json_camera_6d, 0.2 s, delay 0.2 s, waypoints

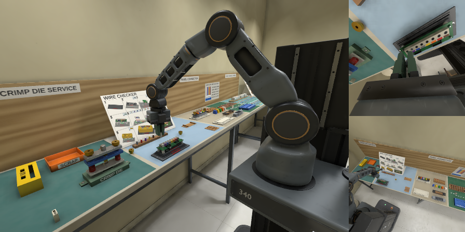R -68 74 731, 3 97 26, 88 -15 44, 8. Base. Camera 366, -3 -97 -26
{"arm": {"position": [-0.068, 0.074, 0.731], "rotation": [-0.465, -0.215, 0.859, 0.885, -0.150, 0.441], "gripper": 0.008}, "base": [0.000, 0.000, 0.000]}

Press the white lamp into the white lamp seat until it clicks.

{"arm": {"position": [-0.069, 0.089, 0.735], "rotation": [-0.465, -0.220, 0.857, 0.885, -0.149, 0.442], "gripper": 0.000}, "base": [0.000, 0.000, 0.000]}
